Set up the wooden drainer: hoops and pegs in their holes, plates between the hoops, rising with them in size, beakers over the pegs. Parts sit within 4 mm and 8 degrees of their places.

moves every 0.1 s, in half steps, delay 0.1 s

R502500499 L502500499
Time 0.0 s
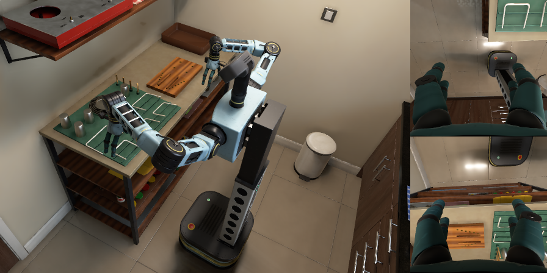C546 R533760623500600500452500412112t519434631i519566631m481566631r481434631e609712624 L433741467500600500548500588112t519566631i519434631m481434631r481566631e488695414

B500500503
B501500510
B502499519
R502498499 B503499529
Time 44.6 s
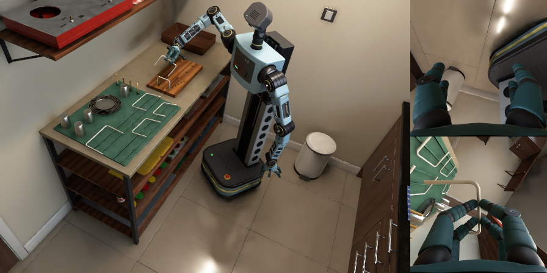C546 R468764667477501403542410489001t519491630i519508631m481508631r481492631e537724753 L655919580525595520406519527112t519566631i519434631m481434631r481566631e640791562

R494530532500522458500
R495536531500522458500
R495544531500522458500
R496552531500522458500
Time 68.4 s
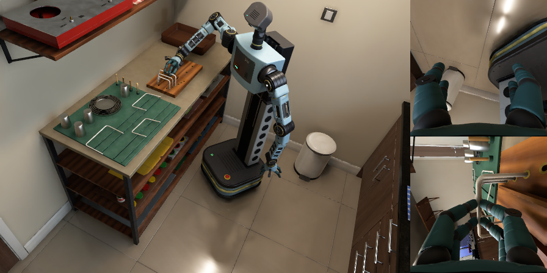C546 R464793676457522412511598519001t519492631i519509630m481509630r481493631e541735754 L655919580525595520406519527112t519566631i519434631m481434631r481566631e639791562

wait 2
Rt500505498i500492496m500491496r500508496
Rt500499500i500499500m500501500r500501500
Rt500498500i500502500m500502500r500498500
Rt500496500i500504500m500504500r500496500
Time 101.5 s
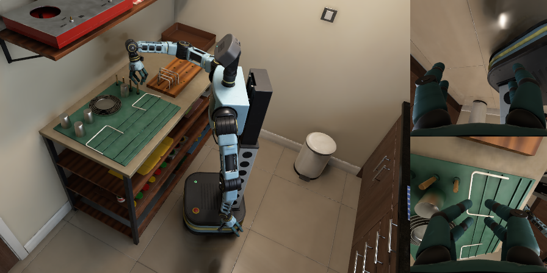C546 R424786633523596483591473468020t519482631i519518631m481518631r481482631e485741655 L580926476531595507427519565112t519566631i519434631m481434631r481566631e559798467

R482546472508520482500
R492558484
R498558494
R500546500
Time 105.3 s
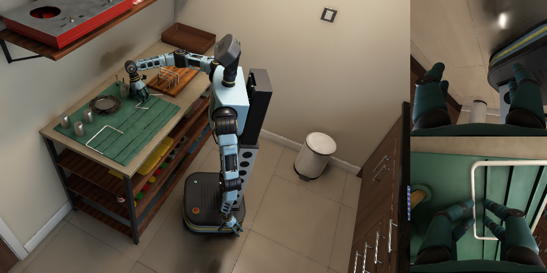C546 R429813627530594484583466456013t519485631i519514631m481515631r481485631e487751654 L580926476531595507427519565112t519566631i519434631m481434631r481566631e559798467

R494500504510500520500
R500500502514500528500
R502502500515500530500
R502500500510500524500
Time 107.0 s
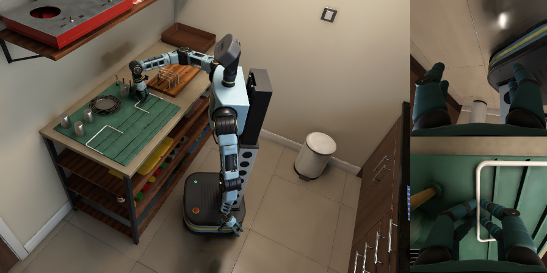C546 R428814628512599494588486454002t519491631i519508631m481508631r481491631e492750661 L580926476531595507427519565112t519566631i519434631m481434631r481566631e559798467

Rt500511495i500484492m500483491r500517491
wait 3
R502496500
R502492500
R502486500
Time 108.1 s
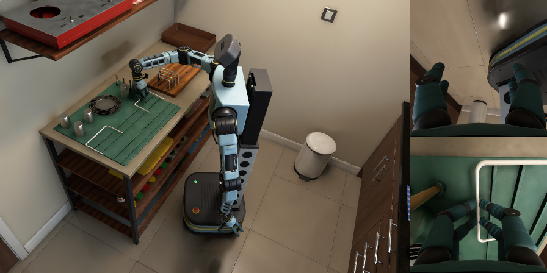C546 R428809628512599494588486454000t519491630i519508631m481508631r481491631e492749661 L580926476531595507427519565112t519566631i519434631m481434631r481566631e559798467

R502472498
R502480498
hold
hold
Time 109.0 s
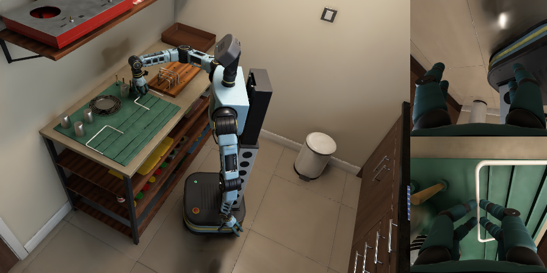C546 R428802628512599494588486454000t519491630i519508631m481508631r481491631e492747662 L580926476531595507427519565112t519566631i519434631m481434631r481566631e559798467

R510406512498492502500
R520416526494480506500
R527434540490470510500
R535450551488460514500
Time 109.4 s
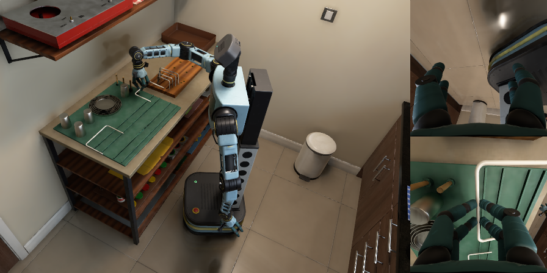C546 R431788632509599491593489465000t519491630i519508631m481508631r481492631e495742666 L580926476531595507427519565112t519566631i519434631m481434631r481566631e559798467

R537458555486456514500
R539460557486454514500
R539462557486456514500
R539462555488456516500
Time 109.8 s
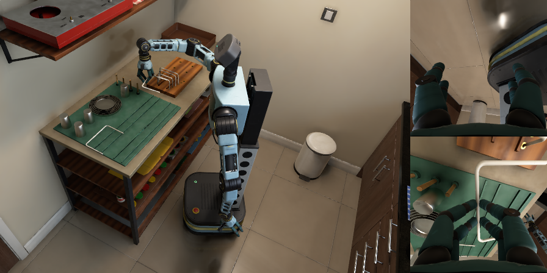C546 R436782640503599486599495488000t519491630i519508631m481508631r481492631e505740674 L580926476531595507427519565112t519566631i519434631m481434631r481566631e559798467

R539462555488456516500
R539462555486454516500
R539462557486454514500
R539462557486454514500
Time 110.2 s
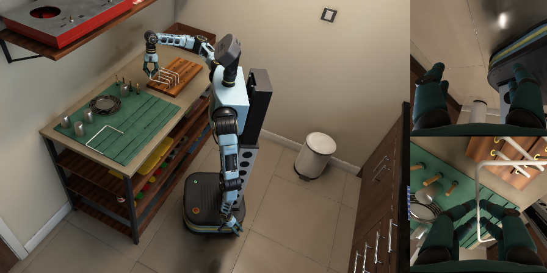C546 R443775651498597478598506517000t519491630i519508631m481508631r481492631e516738679 L580926476531595507427519565112t519566631i519434631m481434631r481566631e559798467

R539462557488456516500
R539462557488456516500
R539462555486456516500
R539462555486454516500
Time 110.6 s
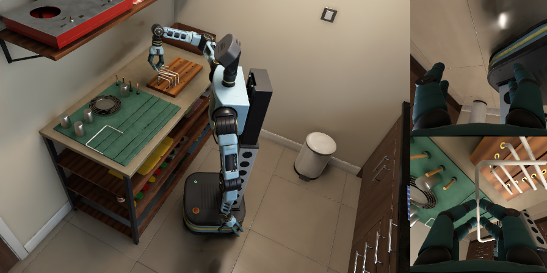C546 R449770659495596471591516538000t519491630i519508631m481508631r481492631e525737682 L580926476531595507427519565112t519566631i519434631m481434631r481566631e559798467

R539466555486456516500
R537474553484464520500
R533484549480472524500
R533498545475480530500
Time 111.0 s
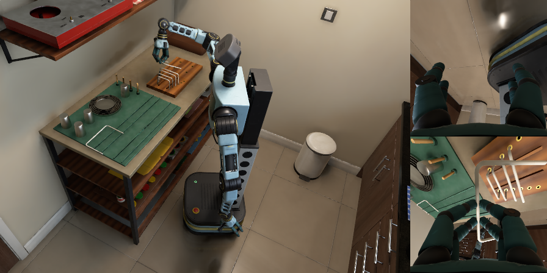C546 R455765668492592461579530554000t519491630i519508631m481508631r481492631e532735683 L580926476531595507427519565112t519566631i519434631m481434631r481566631e559798467

R531506543471486533500
R531512543469490535500e568498505
R529514542467492535500
R529514542467492537500
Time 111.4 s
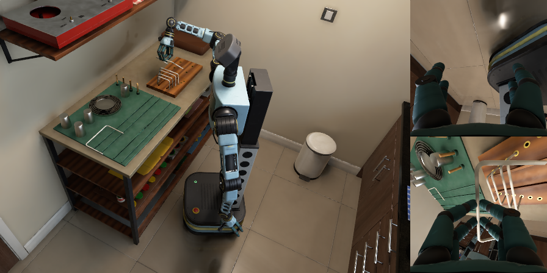C546 R460767675477579443565556551000t519491630i519508631m481508631r481492631e543734684 L580926476531595507427519565112t519566631i519434631m481434631r481566631e559798467

R529514542467492537500t500509496m500482490
R529516542467492537500
R529516540469494535500
R527516540469494535500
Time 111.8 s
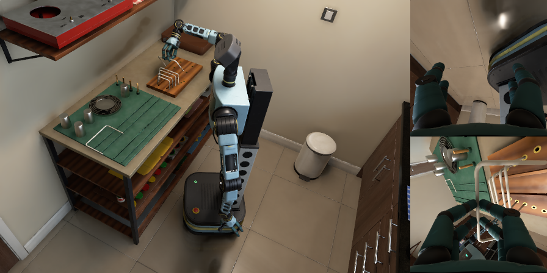C546 R464769681467562429551575543000t519491630i519508631m481508631r481492631e549735684 L580926476531595507427519565112t519566631i519434631m481434631r481566631e559798467

R527516540469492535500
R527516540467492537500
R527516540467492537500
R527518538467492535500
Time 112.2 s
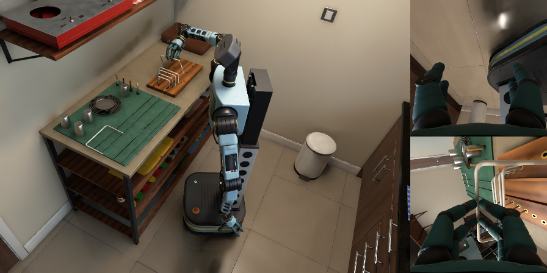C546 R468772688459540418532590528000t519491630i519508631m481508631r481492631e548737684 L580926476531595507427519565112t519566631i519434631m481434631r481566631e559798467

R525520536469492535500
R516524524474494528500
R510530512480496522500
R502538494488496514500
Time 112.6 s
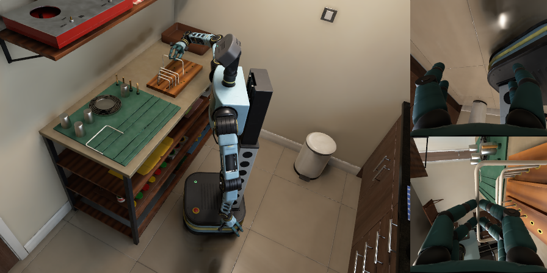C546 R471776692457517411513598513000t519491630i519508631m481508631r481492631e540740684 L580926476531595507427519565112t519566631i519434631m481434631r481566631e559798467

R496544482
R492538478
R494526482
R498514488
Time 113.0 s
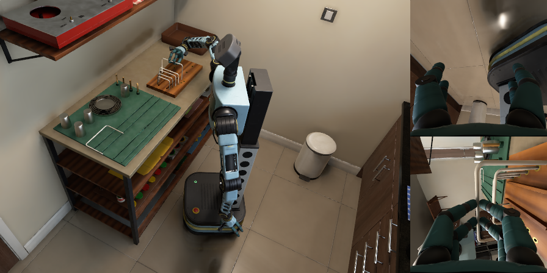C546 R470782690458515411511599511000t519491630i519508631m481508631r481492631e536741684 L580926476531595507427519565112t519566631i519434631m481434631r481566631e559798467

hold
hold
hold
R500498498
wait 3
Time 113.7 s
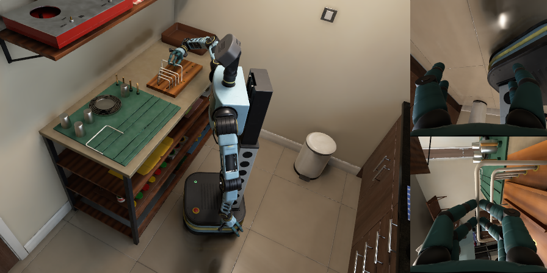C546 R470782689458515411511599512000t519491630i519508631m481508631r481492631e536741684 L580926476531595507427519565112t519566631i519434631m481434631r481566631e559798467

hold
hold
hold
hold
R500498496
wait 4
R500500498
R500504498
R500506500
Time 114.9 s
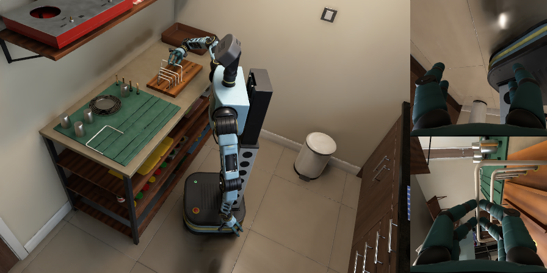C546 R470783689458515411511599512000t519491630i519508631m481508631r481492631e535741684 L580926476531595507427519565112t519566631i519434631m481434631r481566631e559798467

R500506500
R500506498
R500504496
R500504496
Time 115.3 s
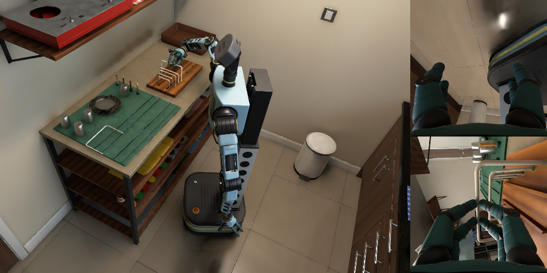C546 R470784689458515411511599512000t519491630i519508631m481508631r481492631e534742684 L580926476531595507427519565112t519566631i519434631m481434631r481566631e559798467

R500502496
R500502496
R500502494
R498502492506500500500
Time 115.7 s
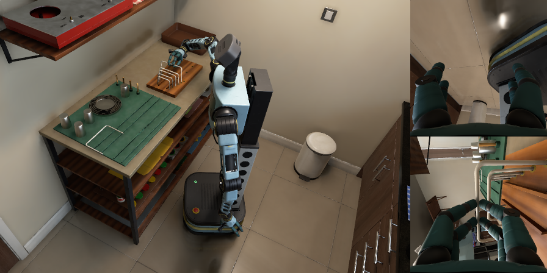C546 R469785689458515411511599512000t519491630i519508631m481508631r481492631e534742684 L580926476531595507427519565112t519566631i519434631m481434631r481566631e559798467

R498502490510500498500
R498504490510500498500
hold
R500506498
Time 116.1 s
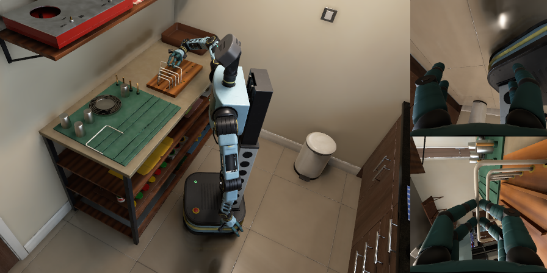C546 R469785688458520412512598516000t519491630i519507631m481508631r481491631e536741684 L580926476531595507427519565112t519566631i519434631m481434631r481566631e559798467

R500506500
R500510500502500500500
R498500500500500500500
hold
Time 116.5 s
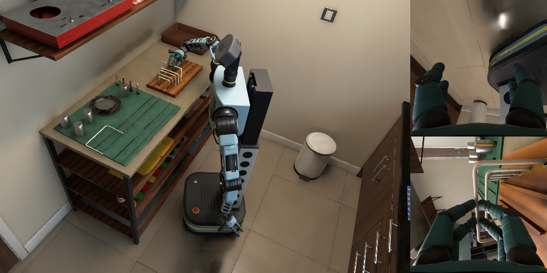C546 R469786688458520412512598517000t519493630i519504629m481503629r481494629e536741684 L580926476531595507427519565112t519566631i519434631m481434631r481566631e559798467

Rt500509496m500488494
hold
Rr500514493
hold
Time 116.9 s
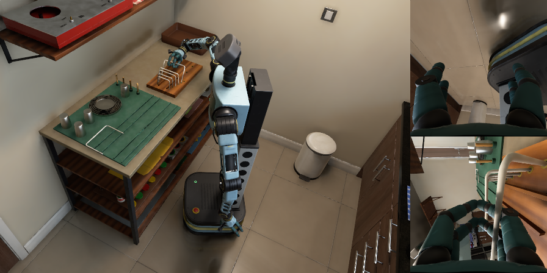C546 R469786688458520412512598516000t519493630i519504629m481504629r481494630e536741684 L580926476531595507427519565112t519566631i519434631m481434631r481566631e559798467

R500496498t500507497i500490495m500489495r500512495
R500494498502500498500t500501502i500501502m500501502r500501502
R500494498502498498500i500502502r500501501
Rt500502501
R500498500500496498500t500502498i500496498m500496498r500505498
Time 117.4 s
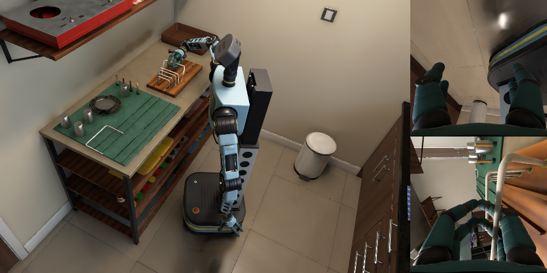C546 R469785688458521412513598517000t519492632i519506631m481507631r481492632e536741684 L580926476531595507427519565112t519566631i519434631m481434631r481566631e559798467

R500500500t500507496i500489495m500489495r500512495
R500502500t500508496i500487494m500487494r500513494
R502504498t500503499i500495498m500495498r500505498
R502506496500500502500t500502499i500496498
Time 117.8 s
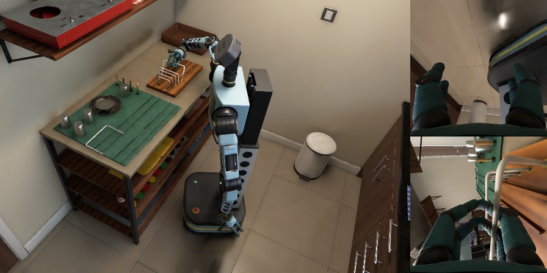C546 R469786688460521411513598517000t519493631i519505631m481506631r481494631e535741684 L580926476531595507427519565112t519566631i519434631m481434631r481566631e559798467

R502510496m500496498r500504498
R504512496i500496498
R504512498502500502500
R504512498502500504500t500502499
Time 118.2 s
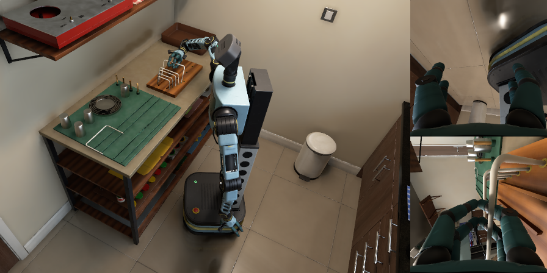C546 R469787688460521411512598517000t519493631i519505631m481506631r481493631e534742684 L580926476531595507427519565112t519566631i519434631m481434631r481566631e559798467

R504512498
R504512496m500496498
R504508496502500502500
Rr500504498
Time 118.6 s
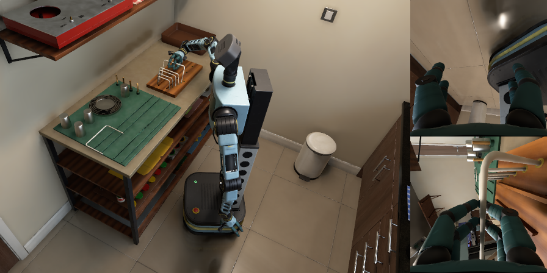C546 R470790688459521411511598518000t519492631i519505630m481506631r481493631e534742683 L580926476531595507427519565112t519566631i519434631m481434631r481566631e559798467

Ri500497499
R500498498i500497498m500496498
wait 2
Rt500499500i500500499m500500499r500500499
Rt500492500i500508501m500508500r500492500
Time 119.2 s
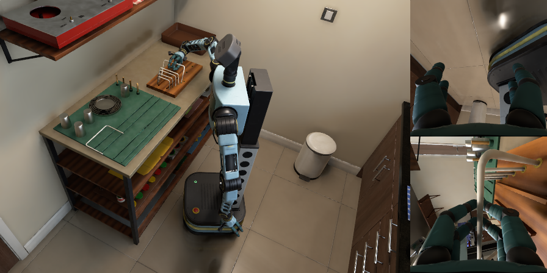C546 R470790688459521411510598518000t519492631i519506630m481507631r481493631e534742683 L580926476531595507427519565112t519566631i519434631m481434631r481566631e559798467

Rt500488500i500514501m500513500r500487500
Rm500512500
Rm500508500
Rt500499500i500503500m500503500
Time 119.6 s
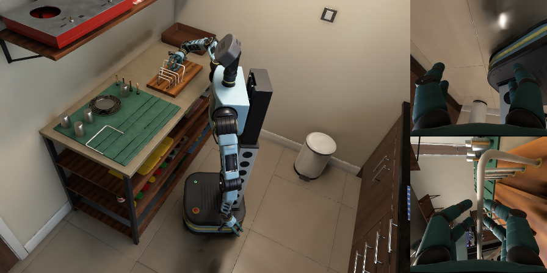C546 R470790688459521411510598518023t519481631i519519631m481519631r481481631e534742683 L580926476531595507427519565112t519566631i519434631m481434631r481566631e559798467

Rr500499500
R502498500
R506498512i500499500m500499500r500501500
R514496526
R519484538t500501500
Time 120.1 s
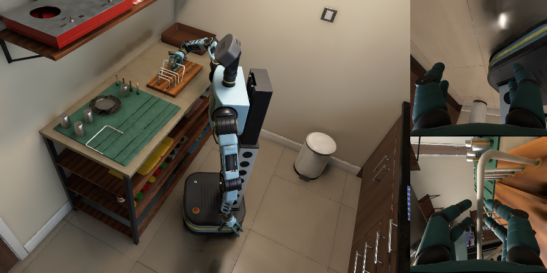C546 R471790690459521411510598518022t519481631i519519631m481519631r481481631e533743683 L580926476531595507427519565112t519566631i519434631m481434631r481566631e559798467

R523464544r500501500
R521434540
R517406532
R510386520
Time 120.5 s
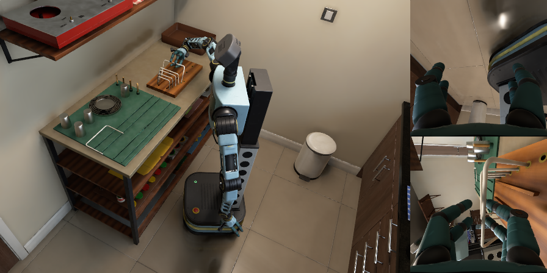C546 R474783696459521411510598519021t519482631i519519631m481519631r481482631e532742683 L580926476531595507427519565112t519566631i519434631m481434631r481566631e559798467

R508382508
R504396502i500499500
R504420498
R502450498
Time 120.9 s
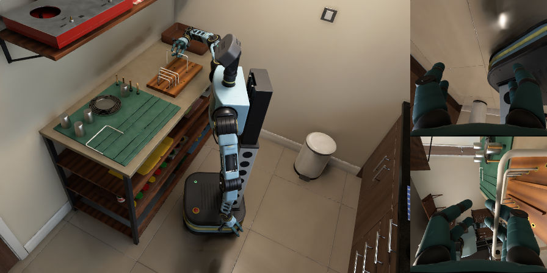C546 R475765698459522411510598519020t519482631i519518631m481519631r481482631e539739684 L580926476531595507427519565112t519566631i519434631m481434631r481566631e559798467

R500474498
hold
hold
hold
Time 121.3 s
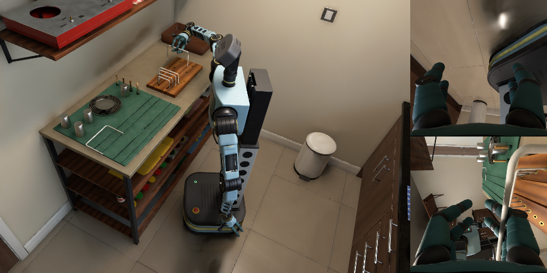C546 R475761698459521411510598519020t519482631i519518631m481519631r481482631e540738684 L580926476531595507427519565112t519566631i519434631m481434631r481566631e559798467

hold
hold
hold
hold
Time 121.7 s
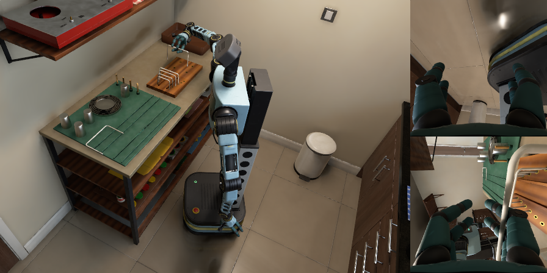C546 R475761698459521411510598518020t519482631i519518631m481519631r481482631e540738684 L580926476531595507427519565112t519566631i519434631m481434631r481566631e559798467

B501502500
B502503500
B503504500
B503506500
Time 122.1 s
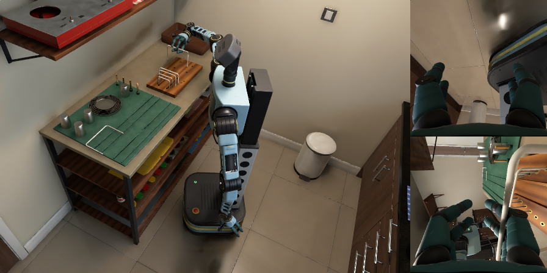C546 R474761697459521411510598518020t519482631i519518631m481519631r481482631e539738683 L580926475531595507427519565112t519566631i519434631m481434631r481566631e558798466

B504507500
B505507500
B505508500
B505509500
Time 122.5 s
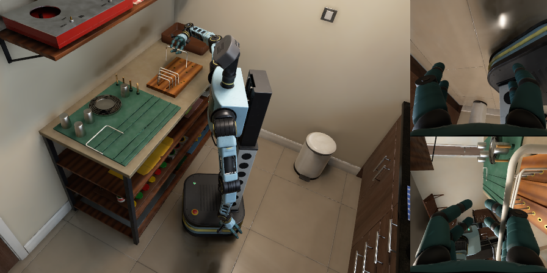C546 R472761694459521411510598518020t519482631i519518631m481519631r481482631e537738680 L578926471531595507427519565112t519566631i519434631m481434631r481566631e556798462

B505509500
B505508500
B505508500
B505508500
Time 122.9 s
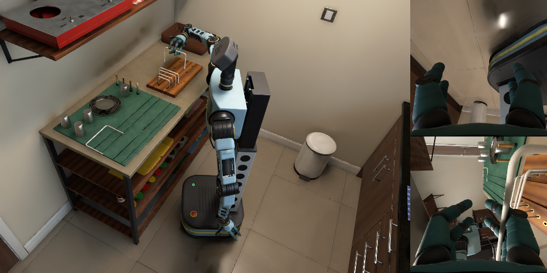C546 R470761690459521411510598518020t519482631i519518631m481519631r481482631e535738676 L576926468531595507427519565112t519566631i519434631m481434631r481566631e554798459

B504507500
B504506500
B504506501
B503505500
